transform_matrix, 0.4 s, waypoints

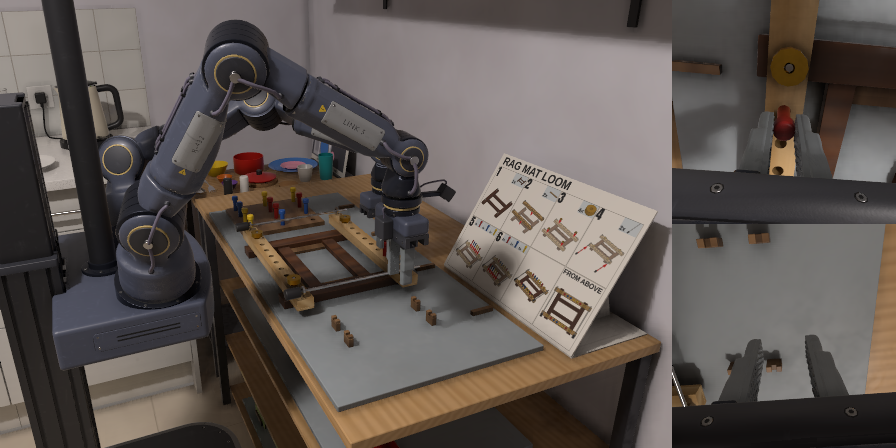R 460 -380 153, 0 0 -100, 0 -100 0, 35. L 571 -123 91, 0 -1 -100, -100 0 0, 17. Base. Camera -33 -1215 645, 37 85 -38, 91 -41 -1
right matrix: 1.000 0.000 0.002 0.460 0.000 -1.000 -0.002 -0.380 0.002 0.002 -1.000 0.153; gripper: 0.035
left matrix: -0.004 -1.000 -0.002 0.571 -1.000 0.004 -0.005 -0.123 0.005 0.002 -1.000 0.091; gripper: 0.017
base: 0.000 0.000 0.000

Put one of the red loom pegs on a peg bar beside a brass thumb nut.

right matrix: 1.000 0.000 0.003 0.460 0.000 -1.000 -0.002 -0.380 0.003 0.002 -1.000 0.153
left matrix: -0.008 -1.000 -0.003 0.570 -1.000 0.008 -0.004 -0.123 0.004 0.003 -1.000 0.090; gripper: 0.013
